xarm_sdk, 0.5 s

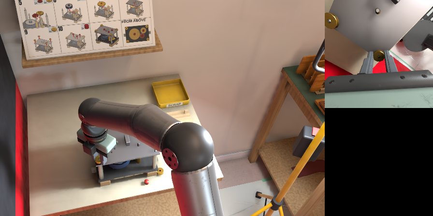R 553 34 156, 0 0 -100, -91 -42 0, 24. Base. Camera -40 268 1100, 52 -41 -74, -56 -82 6
arm.set_servo_cartesian([553.4, 33.7, 156.0, -179.9, -0.3, -65.3])
arm.set_gripper_position(187)
base.move(0.0, 0.0, 0.0)

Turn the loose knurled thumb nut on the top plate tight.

arm.set_servo_cartesian([552.4, 34.0, 156.9, -180.1, -0.1, -131.3])
arm.set_gripper_position(0)
